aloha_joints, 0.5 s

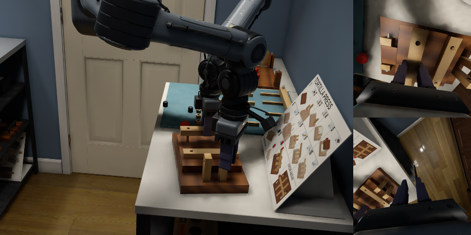R joints 101 63 -117 118 -73 -3 -27, 400 -330 204, 0 0 -100, -17 -99 0, 24. L joints 84 4 -116 111 -67 -15 36, 290 -4 104, 0 0 -100, 35 -94 0, 29. Torso joints 690. Base. Camera 483 -1231 759, -21 87 -45, 96 26 5
[1.465, 0.073, -2.025, 1.940, -1.174, -0.262, 0.624, 0.31, 1.771, 1.095, -2.036, 2.054, -1.273, -0.048, -0.470, 0.25, 0.690, 0.000, 0.000, 0.000]

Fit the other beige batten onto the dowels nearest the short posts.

[1.441, 0.071, -2.044, 1.918, -1.155, -0.282, 0.599, 0.00, 1.771, 1.095, -2.036, 2.055, -1.273, -0.048, -0.469, 0.25, 0.690, 0.000, 0.000, 0.000]
